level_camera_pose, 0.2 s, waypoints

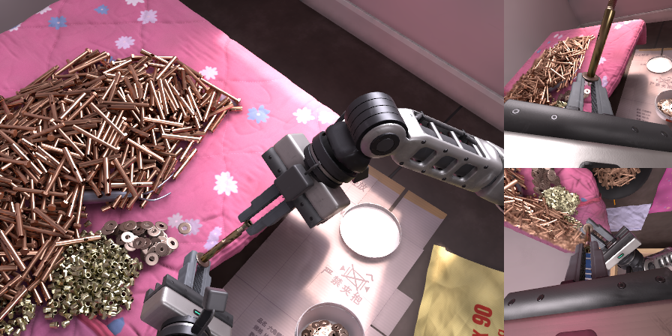R 25 703 388, -67 70 -24, 55 26 -80, 10. L -51 784 361, 5 37 93, 76 59 -28, 12. Camera 972, 3 83 56, 100 -3 0
R506676347433570476555526420010 L487696340505537593576559472012

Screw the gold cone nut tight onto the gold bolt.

R506676347433571476553523418025 L487696340505537593576559473000
